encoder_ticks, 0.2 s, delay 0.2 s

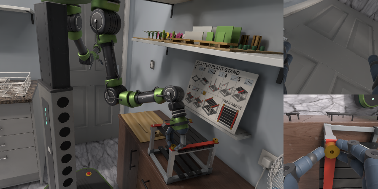R joints 78 8 104 -14 -80 -156, 161 -683 1010, 2 8 -100, 22 97 9, 17, tips 0 -17 144, 12 17 146, -12 17 146. L joints 41 37 76 -30 -114 -46, 531 685 1111, 33 34 -88, -94 6 -33, 126, tips 0 75 145, 12 -74 147, -12 -74 147. Torso joints 771. Base. Camera -440 -1066 1471, 66 68 -32, 73 -67 8
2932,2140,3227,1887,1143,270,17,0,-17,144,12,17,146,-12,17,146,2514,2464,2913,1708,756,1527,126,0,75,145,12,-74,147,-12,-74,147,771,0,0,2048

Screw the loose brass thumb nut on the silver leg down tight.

2890,2210,3135,1629,851,880,2,0,-8,141,12,10,143,-12,10,143,2514,2464,2914,1708,756,1527,126,0,75,145,12,-74,147,-12,-74,147,771,0,0,2048
